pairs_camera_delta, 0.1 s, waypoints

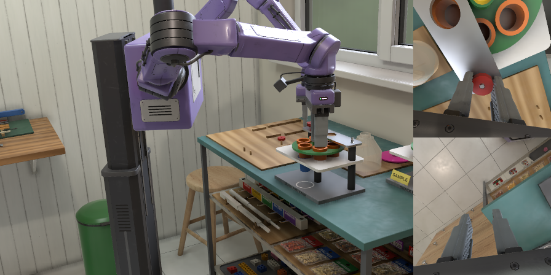R 263 3 1167, 6 95 29, 3 -30 95, 32. L 341 -50 1623, 7 95 30, -98 0 22, 29. Base. Camera 634, -7 -95 -30

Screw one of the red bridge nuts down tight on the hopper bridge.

R: position x=+1 y=+0 z=+0 rotation rx=+0.1 ry=+0.2 rz=-0.3 | L: position x=+1 y=+0 z=+0 rotation rx=+2.5 ry=+43.3 rz=+13.8 grip=-28 | base forward=+0 left=+0 turn_left=+0.0
